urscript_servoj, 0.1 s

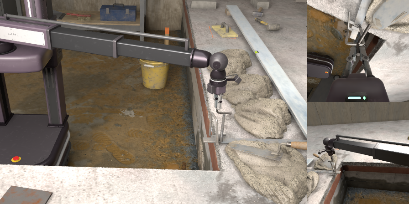R joints -71 298 300 1 -85 135, 410 1033 185, 2 8 -100, 90 44 5, 8. Torso joints 434. Camera 1771 787 937, -88 -1 -48, -2 100 2
servoj([-1.2330, 0.298, 0.300, 0.0109, -1.4883, 2.3484])
rq_move(225)
set_torso([0.434])

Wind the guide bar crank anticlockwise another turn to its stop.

servoj([-1.2267, 0.303, 0.306, -0.0288, -1.5087, 1.9300])
rq_move(255)
